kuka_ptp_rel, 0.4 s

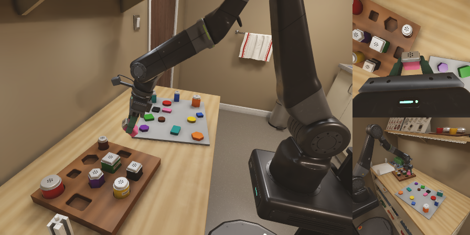R joints -3 40 84 9 38 -25, 633 -9 115, 30 12 -95, 37 -93 0, 45. Torso joints 499. Camera 384 537 497, 13 -86 -50, -98 -20 8

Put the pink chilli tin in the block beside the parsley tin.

PTP_REL {A1 3.54, A2 -3.04, A3 5.03, A4 24.57, A5 -5.40, A6 -34.70}
GRIP(28.3)
